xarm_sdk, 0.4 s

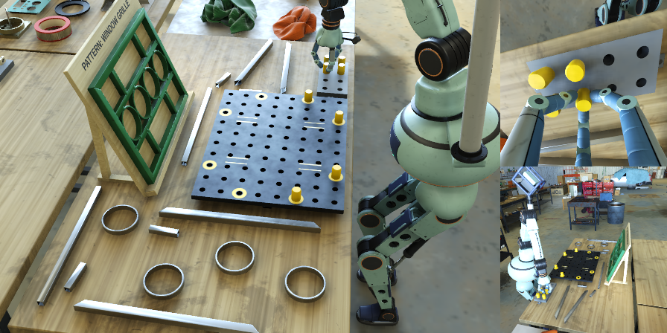R 283 -305 48, 0 0 -100, 68 73 0, 22, tips 0 -19 146, 17 10 146, -17 10 146. Base. Camera 292 1416 1098, 11 -74 -67, -99 -14 -1
arm.set_servo_cartesian([282.9, -304.7, 48.1, -179.8, 0.0, 137.1])
arm.set_gripper_position(135)
arm.move_thumb(0.0, -18.9, 146.0)
arm.move_index(16.7, 9.8, 146.3)
arm.move_middle(-16.9, 9.8, 146.2)
base.move(0.0, 0.0, 0.0)

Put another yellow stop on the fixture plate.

arm.set_servo_cartesian([282.9, -304.8, 59.5, -179.8, 0.0, 137.1])
arm.set_gripper_position(128)
arm.move_thumb(0.0, 10.5, 128.1)
arm.move_index(-19.1, -10.5, 117.5)
arm.move_middle(19.2, -10.8, 118.2)
base.move(-0.1, 0.0, 0.0)
